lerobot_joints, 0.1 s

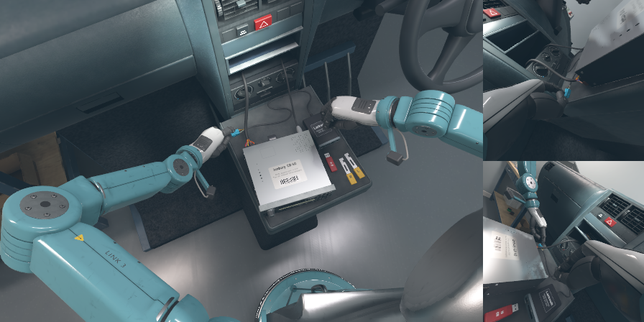R joints 66 32 -66 107 55 -48 11, 517 5 117, 17 26 -95, 51 80 31, 0, tips 14 48 122, 22 49 125, 7 50 125. L joints 110 58 -146 106 150 18 -60, 529 285 5, 27 -6 -96, -82 51 -26, 0, tips 32 -78 95, 29 -108 122, 5 -40 64. Torso joints 269. Base. Camera 159 179 804, 38 5 -93, -4 -100 -7
{"right_j1.pos": 65.7, "right_j2.pos": 32.0, "right_j3.pos": -65.7, "right_j4.pos": 106.7, "right_j5.pos": 55.1, "right_j6.pos": -47.6, "right_j7.pos": 11.1, "right_grip.pos": 0, "right_thumb_x.pos": 14.4, "right_thumb_y.pos": 47.6, "right_thumb_z.pos": 122.0, "right_index_x.pos": 22.0, "right_index_y.pos": 49.1, "right_index_z.pos": 125.1, "right_middle_x.pos": 6.8, "right_middle_y.pos": 49.6, "right_middle_z.pos": 124.8, "left_j1.pos": 110.0, "left_j2.pos": 57.5, "left_j3.pos": -146.2, "left_j4.pos": 105.7, "left_j5.pos": 150.4, "left_j6.pos": 18.4, "left_j7.pos": -60.1, "left_grip.pos": 0, "left_thumb_x.pos": 32.3, "left_thumb_y.pos": -78.4, "left_thumb_z.pos": 94.5, "left_index_x.pos": 28.9, "left_index_y.pos": -108.3, "left_index_z.pos": 122.3, "left_middle_x.pos": 5.5, "left_middle_y.pos": -40.0, "left_middle_z.pos": 63.8, "t1.pos": 268.7, "forward.pos": 0.0, "left.pos": 0.0, "turn_left.pos": 0.0}

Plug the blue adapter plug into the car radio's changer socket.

{"right_j1.pos": 65.7, "right_j2.pos": 32.0, "right_j3.pos": -65.7, "right_j4.pos": 106.7, "right_j5.pos": 55.1, "right_j6.pos": -47.6, "right_j7.pos": 11.1, "right_grip.pos": 0, "right_thumb_x.pos": 19.1, "right_thumb_y.pos": 72.0, "right_thumb_z.pos": 108.9, "right_index_x.pos": 19.1, "right_index_y.pos": 29.3, "right_index_z.pos": 115.1, "right_middle_x.pos": 5.2, "right_middle_y.pos": 39.5, "right_middle_z.pos": 119.2, "left_j1.pos": 108.7, "left_j2.pos": 60.3, "left_j3.pos": -140.7, "left_j4.pos": 101.5, "left_j5.pos": 143.8, "left_j6.pos": 6.6, "left_j7.pos": -59.4, "left_grip.pos": 0, "left_thumb_x.pos": 32.2, "left_thumb_y.pos": -78.5, "left_thumb_z.pos": 94.5, "left_index_x.pos": 29.0, "left_index_y.pos": -106.0, "left_index_z.pos": 122.9, "left_middle_x.pos": 5.5, "left_middle_y.pos": -40.0, "left_middle_z.pos": 63.7, "t1.pos": 268.7, "forward.pos": 0.0, "left.pos": 0.1, "turn_left.pos": 0.0}
